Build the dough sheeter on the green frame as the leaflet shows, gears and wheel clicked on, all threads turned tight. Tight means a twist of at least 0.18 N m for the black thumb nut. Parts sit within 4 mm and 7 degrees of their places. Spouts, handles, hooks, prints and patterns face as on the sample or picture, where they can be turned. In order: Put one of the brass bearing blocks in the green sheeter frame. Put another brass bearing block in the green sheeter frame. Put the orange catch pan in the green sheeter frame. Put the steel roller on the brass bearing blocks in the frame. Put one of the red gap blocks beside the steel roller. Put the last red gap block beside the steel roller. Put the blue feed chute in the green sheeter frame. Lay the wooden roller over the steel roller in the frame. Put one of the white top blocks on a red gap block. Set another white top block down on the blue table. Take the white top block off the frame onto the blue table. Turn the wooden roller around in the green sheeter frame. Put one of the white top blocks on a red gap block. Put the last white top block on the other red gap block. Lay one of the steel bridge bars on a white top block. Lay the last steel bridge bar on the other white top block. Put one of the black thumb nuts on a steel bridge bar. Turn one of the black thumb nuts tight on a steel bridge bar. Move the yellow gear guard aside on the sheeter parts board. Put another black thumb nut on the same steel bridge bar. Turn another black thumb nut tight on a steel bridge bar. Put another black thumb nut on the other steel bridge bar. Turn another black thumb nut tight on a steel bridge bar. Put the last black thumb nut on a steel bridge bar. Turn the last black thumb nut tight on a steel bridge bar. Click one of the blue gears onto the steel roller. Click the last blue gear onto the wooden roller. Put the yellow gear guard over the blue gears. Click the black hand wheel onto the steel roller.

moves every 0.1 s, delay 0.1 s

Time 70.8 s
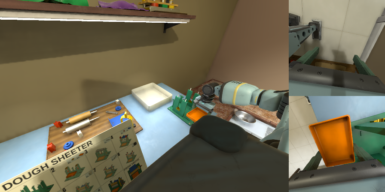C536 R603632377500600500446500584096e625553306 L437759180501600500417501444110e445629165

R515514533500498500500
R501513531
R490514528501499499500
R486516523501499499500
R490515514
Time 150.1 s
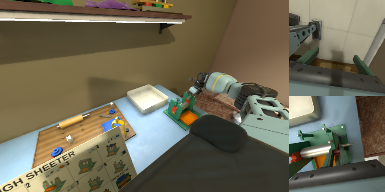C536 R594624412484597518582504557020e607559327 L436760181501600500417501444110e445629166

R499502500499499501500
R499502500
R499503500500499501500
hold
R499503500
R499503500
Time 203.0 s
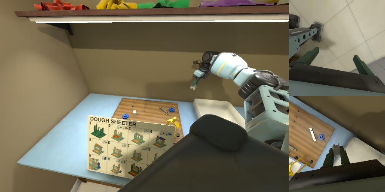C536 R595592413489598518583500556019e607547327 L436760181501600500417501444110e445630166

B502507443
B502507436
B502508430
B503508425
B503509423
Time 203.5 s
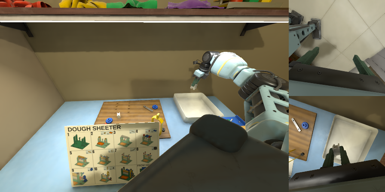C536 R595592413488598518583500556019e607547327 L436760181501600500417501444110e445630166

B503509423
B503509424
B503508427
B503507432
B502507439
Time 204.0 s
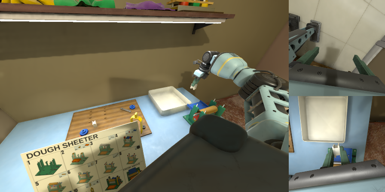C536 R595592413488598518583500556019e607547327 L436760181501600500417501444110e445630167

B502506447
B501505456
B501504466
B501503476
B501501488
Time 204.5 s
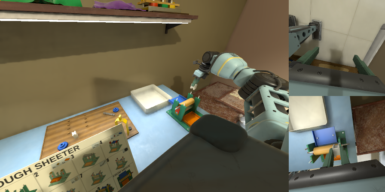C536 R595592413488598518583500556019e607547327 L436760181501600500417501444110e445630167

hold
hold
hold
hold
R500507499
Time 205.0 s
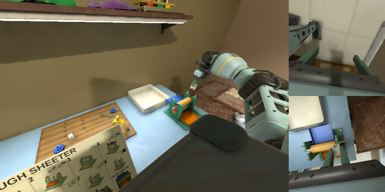C536 R595592413489598518583500556019e607547327 L436760181501600500417501444110e445630166

R501515498
R501522498
R500523498500501501500
R500519499
R501512500
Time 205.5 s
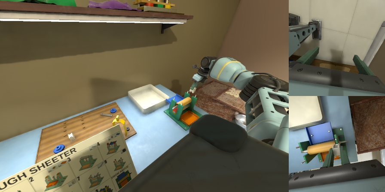C536 R595601412488598518583500556019e609550326 L436760181501600500417501444110e445630166

R500506500
R500503500
R500502500
hold
R500501500
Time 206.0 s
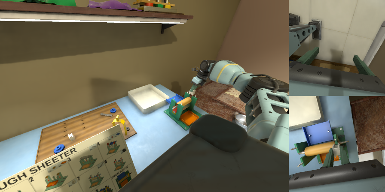C536 R595604412488598518583500555019e609550326 L436760181501600500417501444110e445630166

hold
hold
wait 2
R501502499
R502505499
R501506499
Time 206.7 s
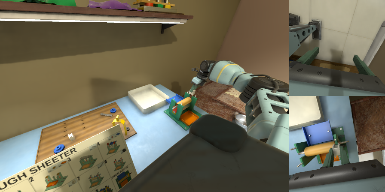C536 R596605412488598518583500555019e609551326 L436760181501600500417501444110e445630166

R500505499
R500505500
R500506500
R499506500
R500506500
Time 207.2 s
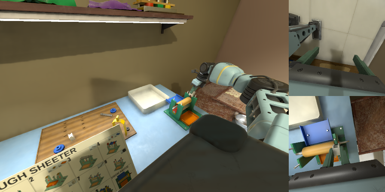C536 R596608412488598518583500555019e609551326 L436760181501600500417501444110e445630166

R500505500
R500505500
R500505500
R500506500
R500506500
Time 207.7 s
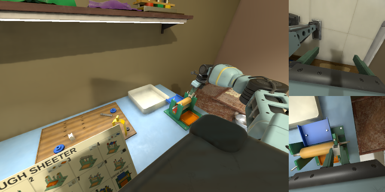C536 R596611412488598518583500555019e609552326 L436760181501600500417501444110e445630166

R500506500
R500505499
R500505499
R500505500
R500506500
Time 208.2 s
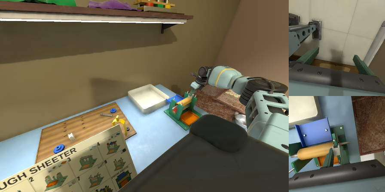C536 R596614412488598518583500555019e609553326 L436760181501600500417501444110e445630166

R500506500
R500506500
R500505500
R500504500
hold
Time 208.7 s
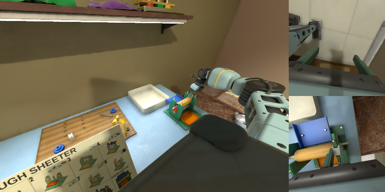C536 R596617412488598518583500555019e608554326 L436760181501600500417501444110e445630166

hold
R500502500500500500510
R500502500500500500509
R500501500
hold
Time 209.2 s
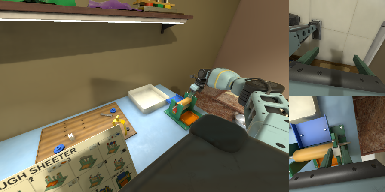C536 R596618412488598518583500555028e608554326 L436760181501600500417501444110e445630166

R500497500
R500490500
R498483499499501500500
R489478497498503500500
R476477494498506500500
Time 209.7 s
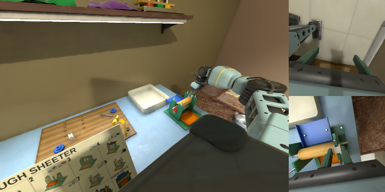C536 R595613412488598517584501554028e609553326 L436760181501600500417501444110e445630166

R463480490497509500500
R454486487496510499500
R449490487496510499500e491495508
R448493487496511499500e488495509
R448494486496511500500e484497513
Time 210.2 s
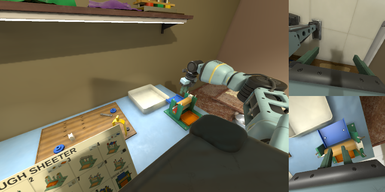C536 R572604405492599513592502539028e607550327 L437760181501600500417501444110e445629166

R448497486496511500503e482498513
R449504486496510499500
R451509486496510499500
R454516486496510499500
R456521487497510499500
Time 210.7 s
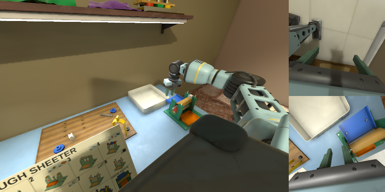C536 R544606398496600507598503519031e597550334 L436760181501600500417501444110e445630166

R460529488497510499500
R464534488497510499500e474509511
R469538489497510499500e475510510
R475536491497509499500
R484529493498507499500
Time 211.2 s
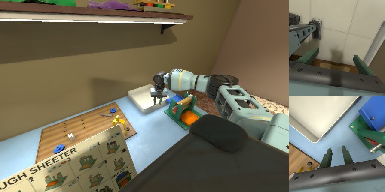C536 R523625391500600500600500499031e581556341 L437760180501600500417501444110e445629166

R491517497500504500500
R497508499500502500500
R499503499
hold
hold
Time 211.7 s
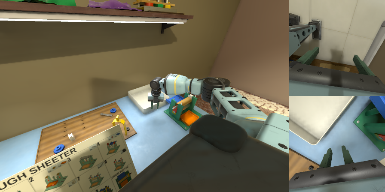C536 R520630390500600500600500495031e578558342 L436760181501600500417501444110e445629166

B500500501
B501501507
B502504517
B503506529
B503508540
B504510550
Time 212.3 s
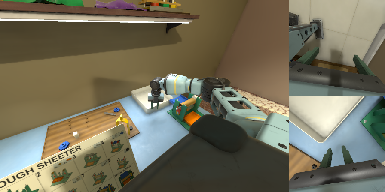C536 R520630390500600500600500495031e578558342 L436760181501600500417501444110e445630166

B505512559
B506514566
B506515571
B506516574
B506516577
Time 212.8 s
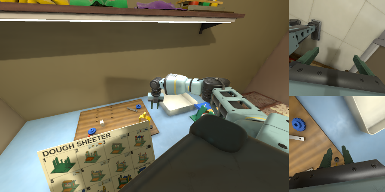C536 R520630390500600500600500495031e578558342 L436760181501600500417501444110e445629166

B506516577
B506516575
B506515572
B506514567
B505513560
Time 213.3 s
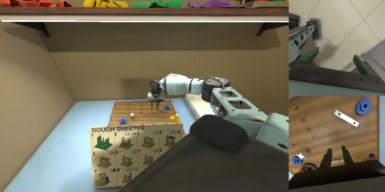C536 R521630390500600500600500495031e578558342 L436760181501600500417501444110e445629166

B505511552
B504508543
B503506532
B502504521
B501502510
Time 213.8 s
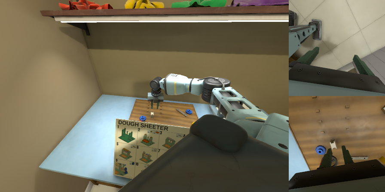C536 R521630390500600500600500495031e577558342 L436760181501600500417501444110e445629166

hold
hold
hold
hold
hold
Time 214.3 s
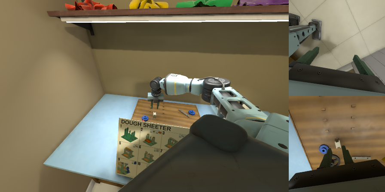C536 R521630390500600500600500495031e578558342 L436760181501600500417501444110e445629166

R502506498
R504512496
R504515496500499500500
R502513498
R501509500
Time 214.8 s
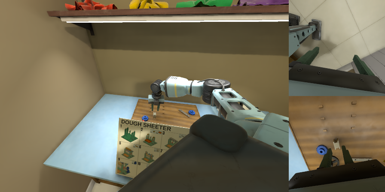C536 R522635389500600500600500496031e579560342 L436760181501600500417501444110e445630166

R500505500
R500503500
hold
hold
hold
R499507500
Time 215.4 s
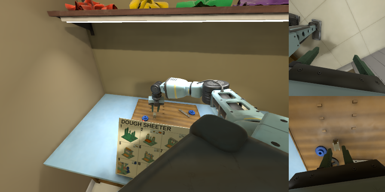C536 R522637389500600500600500496031e579561342 L436760181501600500417501444110e445629166

R498514499
R499518499500501499500
R500518500
R500515500
R500509500
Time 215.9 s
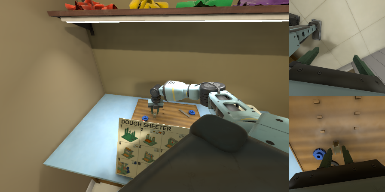C536 R521644389501600500600499495031e577564342 L436760181501600500417501444110e445630166

R500504499
hold
hold
R500500500500500501483
hold
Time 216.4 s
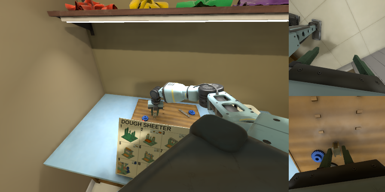C536 R521647389501600500600499495031e576566342 L436760181501600500417501444110e445629166

R500500500500500500500
hold
hold
R500500500500500500493
R500500500500500500504
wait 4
R501492501500499500500
R504483501
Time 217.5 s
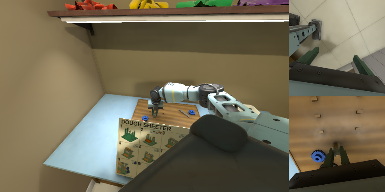C536 R522646389500600500600500495019e576566341 L436760181501600500417501444110e445629166

R514475501500497500500
R527470500500495500500e525483494
R536468501500494500500e531481491
R540470501499494500500
R543473501499494500500
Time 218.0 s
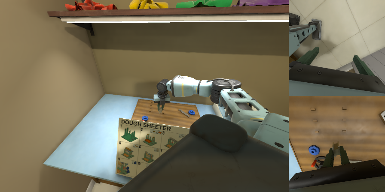C536 R534631389500600500600500503019e587558339 L436760181501600500417501444110e445630166

R543471503500494500500
R544473502500494500500
R543474502500494500500
R543473502500494499500
R544473502499494499500
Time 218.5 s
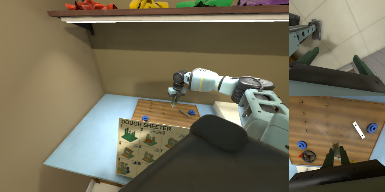C536 R558616390499600501599500515019e603553330 L436760181501600500417501444110e445629166

R544473502499494500500
R544473502500494500500
R543473502500494500500
R543473502500494499500
R541474502500494499500
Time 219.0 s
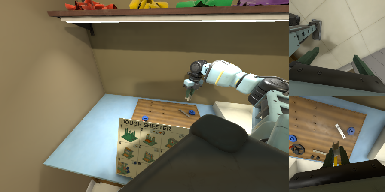C536 R582601391499600500596501526019e614550321 L436760181501600500417501444110e445629166

R537477502500494500500
R527484502500496500500
R517490501500498499500
R507495500
R502498500
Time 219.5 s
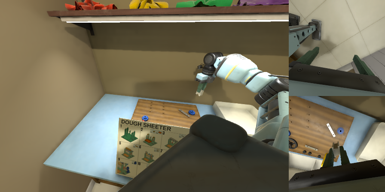C536 R598592391500600500594500534019e617549318 L436760181501600500417501444110e445629166

hold
hold
B499500496
B495499486
B489498472
B483497459
